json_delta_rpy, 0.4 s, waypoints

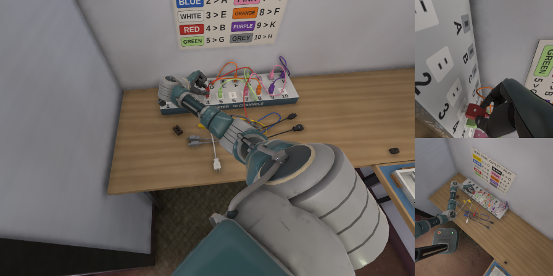R 556 -497 89, -46 -62 -63, 77 -64 8, 4, tips 15 34 124, 16 60 124, 7 46 63, -10 43 56, -22 42 51. Base. Head -45 57. Camera 103 -53 692, 38 -38 -84, -71 -71 0

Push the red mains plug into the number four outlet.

{"arm": {"position": {"x": -2.3, "y": 0.2, "z": -8.5}, "rotation": {"roll": 4.0, "pitch": -3.1, "yaw": 0.4}, "grip": 0.00, "thumb": {"thumb_x": 7.0, "thumb_y": 38.0, "thumb_z": -20.0}, "index": {"index_x": 7.4, "index_y": -35.6, "index_z": -20.8}, "middle": {"middle_x": 0.0, "middle_y": 0.0, "middle_z": 0.1}, "ring": {"ring_x": -0.1, "ring_y": -0.8, "ring_z": -0.5}, "little": {"little_x": 0.5, "little_y": 0.0, "little_z": 0.4}}, "base": {"forward": 0.1, "left": 0.0, "turn_left": 0.0}}
